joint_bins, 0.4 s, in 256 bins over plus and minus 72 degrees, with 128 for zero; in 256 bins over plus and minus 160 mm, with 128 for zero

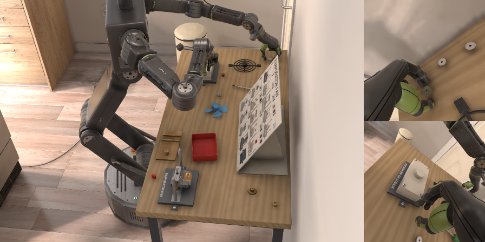R joints 69 59 -72 134 78 -60 6, 341 -105 971, 0 0 -100, 37 93 0, 20, tips 15 29 125, 24 65 125, 6 64 125, -10 40 66, -21 39 60. L joints 70 13 -73 50 52 -53 26, 687 76 875, 0 0 -100, -97 25 0, 33, tips 15 -23 124, 24 -71 126, 7 -71 126, -10 -41 66, -21 -39 59. Torso joints 435. Base. Camera 138 -1848 2193, 3 76 -65, 99 -10 -7

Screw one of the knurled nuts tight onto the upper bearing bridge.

128 128 128 128 128 128 128 55 128 128 128 128 128 128 128 128 128 128 128 128 128 128 128 128 128 128 128 128 128 128 50 128 122 128 128 134 128 128 135 128 128 128 128 128 128 128 128 128 128 128
